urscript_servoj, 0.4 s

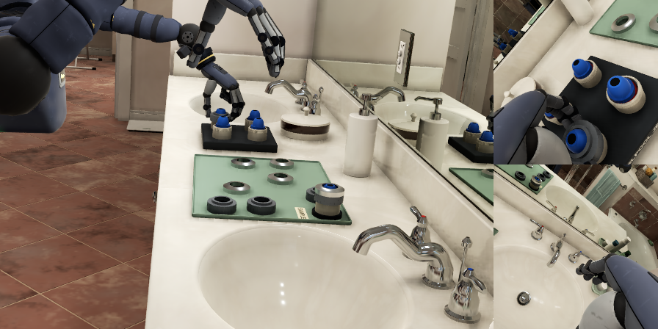R joints 86 88 -40 119 -92 102 -141, 391 -419 335, 0 0 -100, 98 -20 0, 96, tips 15 -12 123, 21 106 124, 4 106 125, -13 107 122, -28 104 102. L joints 81 81 -90 100 93 -45 -10, 522 409 63, 0 0 -100, -90 44 0, 49, tips 18 -14 125, 24 -78 126, 6 -78 126, -10 -43 56, -22 -41 51. Torso joints 711. Base. Camera 201 -1426 497, 21 93 -29, 98 -19 8
servoj([1.5062, 1.5353, -0.7062, 2.0819, -1.6119, 1.7884, -2.4601]) # right
rq_move(0) # right
set_thumb([0.015, -0.012, 0.123]) # right
set_index([0.021, 0.106, 0.124]) # right
set_middle([0.004, 0.106, 0.125]) # right
set_ring([-0.013, 0.107, 0.122]) # right
set_little([-0.028, 0.104, 0.102]) # right
servoj([1.4140, 1.4200, -1.5707, 1.7465, 1.6273, -0.7820, -0.1830]) # left
rq_move(124) # left
set_thumb([0.018, -0.014, 0.125]) # left
set_index([0.024, -0.078, 0.126]) # left
set_middle([0.006, -0.078, 0.126]) # left
set_ring([-0.010, -0.043, 0.056]) # left
set_little([-0.022, -0.041, 0.051]) # left
set_torso([0.711])
set_base([0.000, 0.000, 0.0000])

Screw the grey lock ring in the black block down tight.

servoj([1.4129, 1.4163, -1.5673, 1.7352, 1.6568, -0.7938, -0.2281]) # left
rq_move(102) # left
set_thumb([0.019, -0.009, 0.125]) # left
set_index([0.024, -0.084, 0.125]) # left
set_middle([0.005, -0.082, 0.126]) # left
set_little([-0.021, -0.041, 0.052]) # left
set_base([0.000, 0.000, -0.0001])
